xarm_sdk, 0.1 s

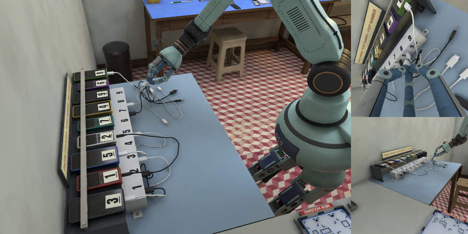R 494 -284 106, 77 24 -59, -56 -17 -81, 3, tips 0 -9 147, 10 4 148, -9 3 147. Base. Camera 615 573 672, -18 -73 -66, -97 25 0
arm.set_servo_cartesian([494.0, -284.0, 105.8, -126.0, 0.3, -72.7])
arm.set_gripper_position(17)
arm.move_thumb(0.0, -8.6, 147.3)
arm.move_index(9.6, 3.5, 147.6)
arm.move_middle(-8.8, 3.5, 147.0)
base.move(0.0, 0.0, 0.0)

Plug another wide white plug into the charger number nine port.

arm.set_servo_cartesian([490.3, -304.5, 95.5, -123.4, -0.1, -80.5])
arm.set_gripper_position(0)
arm.move_thumb(0.0, -7.6, 146.7)
arm.move_index(7.2, 2.4, 146.4)
arm.move_middle(-6.4, 2.9, 146.1)
base.move(-0.1, 0.0, 0.0)
